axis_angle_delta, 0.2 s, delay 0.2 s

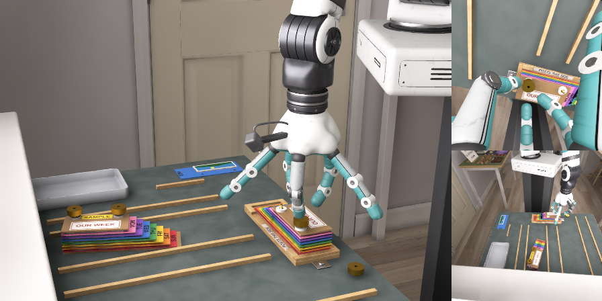R 301 331 856, -1 0 -100, -28 -96 0, 36, tips 0 -26 146, 113 -37 129, 15 21 147, -16 21 146, -113 -36 129. Base. Camera 386 1228 1264, 4 -94 -34, -100 -4 0

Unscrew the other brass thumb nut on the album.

position: 0.4 -0.2 0.0; rotation: -0.06 -0.02 -1.00 7.6; gripper: 3.7; thumb: 0.0 0.0 0.0; index: 0.0 0.0 0.0; middle: -0.1 -0.1 0.0; ring: -0.1 0.0 0.0; little: 0.0 0.0 0.0
base: 0.0 0.0 0.0
